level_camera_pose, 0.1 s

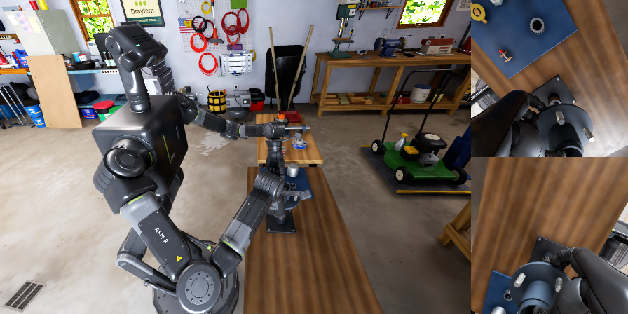R 154 594 564, 37 41 83, -9 91 -41, 60, tips 16 14 125, 24 90 125, 6 87 126, -10 43 56, -22 42 51. L 163 593 646, 3 40 -91, -3 -91 -40, 37, tips 15 -15 124, 15 -91 125, 7 -45 63, -10 -43 56, -22 -42 51. Base. Camera 776, -3 57 82, 100 4 0
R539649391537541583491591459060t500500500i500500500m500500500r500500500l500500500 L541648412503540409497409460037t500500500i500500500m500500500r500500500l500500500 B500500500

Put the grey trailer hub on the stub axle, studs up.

R538656391537542583492590458044t498508499i500491500m500490499r500499500 L541656412503541409497409459023t500494500i500512500l501501500
